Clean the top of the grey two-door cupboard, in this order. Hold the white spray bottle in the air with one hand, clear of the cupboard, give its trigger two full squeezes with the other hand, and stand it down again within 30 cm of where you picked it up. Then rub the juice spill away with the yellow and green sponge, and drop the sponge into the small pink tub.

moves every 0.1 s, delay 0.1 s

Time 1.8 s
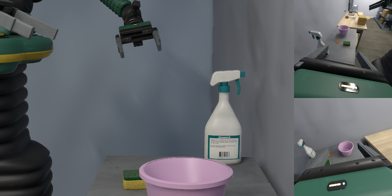C508 R453504492590542485485497401110e398407539 L498521637516545412402517491110e428447725

R533504526500485501500 L512513481500484502500
R538505531500483501500 L514515479500481503500
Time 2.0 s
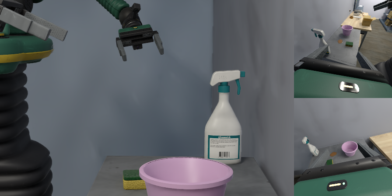C508 R460505497590543495496497400110e401407538 L500524633525545414403516480110e428449726

R539505534499481501500 L514517479500481503500
R539505536499481501500 L514517479500481503500
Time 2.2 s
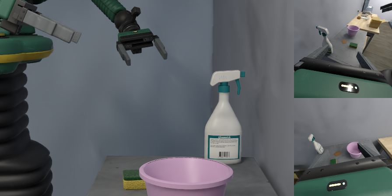C508 R467506502590543504506496400110e402408538 L503526630533546417406514470110e429451727

R538504538500481501500 L514517480500480504500
R538504539500481501500 L513517480500480504500e513548504
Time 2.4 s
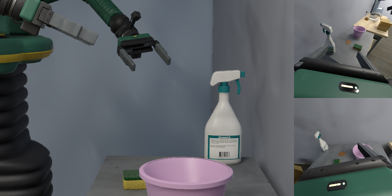C508 R476507510588544516520496402110e406409536 L506530625542546422410511458110e431458728

R538505539500482501500 L513517479500481503500e517552498
R537505539500482501500 L514517479500481503500
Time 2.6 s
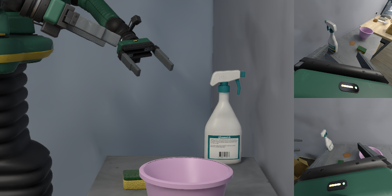C508 R486509520584545531536496407110e412411535 L510535619554548431418508443110e436473729

R537505539500481501500 L514517480500480503500
R537505539499481501500 L513517480500480503500
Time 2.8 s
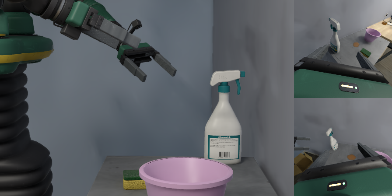C508 R494510528578546542549497413110e417413534 L513539615562549439427506432110e440484725

R536505538499482501500 L512517479500480503500
R535504538500482501500 L513518480500481503500
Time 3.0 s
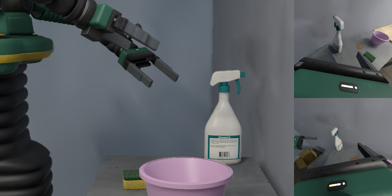C508 R503512537571547552561497421110e423415533 L516543611568551448437504422110e445494719

R535504537500482501500 L513518480500481503500
R535505536500482501500 L512518480500480503500
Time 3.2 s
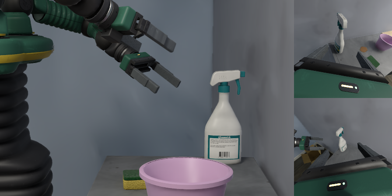C508 R511513544563548562571498430110e429419532 L519547607574553457448503414110e451501711

R535505536499482501500 L511517480500480503500
R535504537499482501500 L511517480500481503500
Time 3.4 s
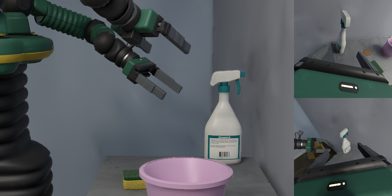C508 R518515552553548570580498440110e436424532 L522551602578555468461502408110e455507701

R535504538500482501500 L511517480500481503500
R534504537500482501500 L511517481500481503500
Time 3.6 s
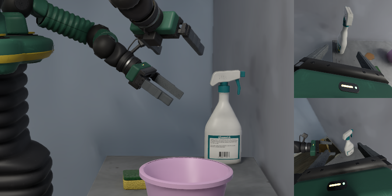C508 R524515558545549575586499449110e440426532 L524554599579556476471501404110e457509695

R530504533499484500500 L509516483500482503500
R525503528499487500500 L507513486500485503500
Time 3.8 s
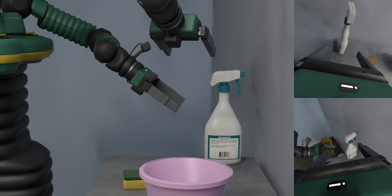C508 R533517567532550581593500464110e452437534 L527559594580559490487500401110e461514678

R517501520500491500500 L503508491500490502500
R510499513500495500500 L501503495500494500500
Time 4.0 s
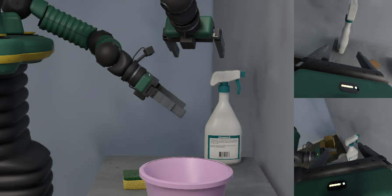C508 R537518570526550583595500470110e454440535 L528561592580560496494500400110e461514674

R503498507 L499500498500497500500
hold
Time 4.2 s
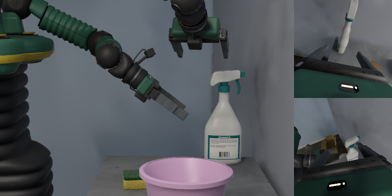C508 R539518572523550583596501473110e458445537 L529561591580560499498500400110e461515669

hold
hold
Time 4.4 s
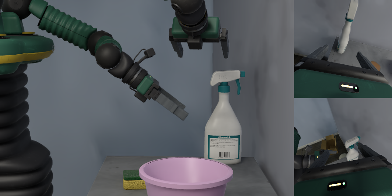C508 R539518572524550583596500472110e458444537 L528561591580560499498500400110e461515669

hold
hold
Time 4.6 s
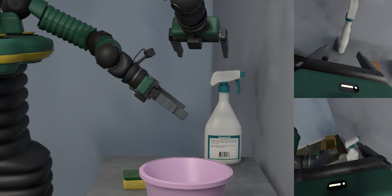C508 R539518572524550583596500472110e457444537 L528561591580560499498500400110e461515669

R498498502
R497497502 L499497502
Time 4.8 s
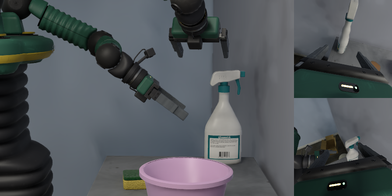C508 R539518572524550583596500472110e457444537 L529561591580560499498500400110e461515669

hold
hold
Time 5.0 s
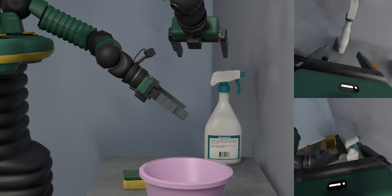C508 R539518573524550583596500472110e457444537 L529561591580560499498500400110e461514669

hold
L503502501
